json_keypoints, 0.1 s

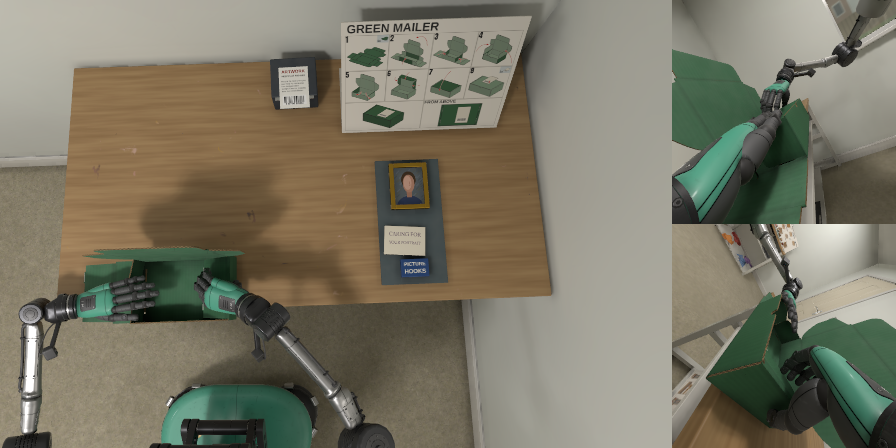R 573 -80 854, 50 21 -84, -1 97 24, 52, tips 15 14 125, 21 82 126, 4 80 125, -13 78 122, -27 80 109. L 516 136 803, -2 -63 -78, -23 76 -61, 28, tips 50 -105 75, 27 -144 97, 4 -153 102, -17 -145 98, -40 -122 86. Base. Camera 526 -355 1928, 18 0 -98, 0 -100 0
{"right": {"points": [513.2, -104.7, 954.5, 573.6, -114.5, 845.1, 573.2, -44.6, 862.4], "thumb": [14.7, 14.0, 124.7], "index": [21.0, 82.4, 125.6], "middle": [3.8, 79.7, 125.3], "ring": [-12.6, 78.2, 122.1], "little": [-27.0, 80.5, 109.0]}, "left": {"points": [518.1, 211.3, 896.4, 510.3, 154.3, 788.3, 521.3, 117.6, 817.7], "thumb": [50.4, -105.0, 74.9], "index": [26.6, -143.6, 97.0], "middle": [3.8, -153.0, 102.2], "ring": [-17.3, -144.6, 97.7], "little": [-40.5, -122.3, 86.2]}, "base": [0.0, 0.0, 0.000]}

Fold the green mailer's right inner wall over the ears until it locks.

{"right": {"points": [512.3, -94.5, 941.4, 580.7, -106.7, 839.9, 580.5, -53.4, 847.7], "thumb": [15.6, 20.5, 123.7], "index": [21.0, 78.4, 125.6], "middle": [3.8, 77.0, 125.3], "ring": [-12.6, 75.6, 122.0], "little": [-28.0, 77.5, 109.0]}, "left": {"points": [523.2, 209.6, 886.7, 510.8, 154.1, 778.1, 523.2, 116.2, 807.4], "thumb": [51.2, -103.8, 76.8], "middle": [3.9, -152.8, 102.3], "ring": [-17.4, -144.7, 97.5], "little": [-43.6, -117.9, 90.5]}, "base": [-0.1, 0.0, 0.000]}
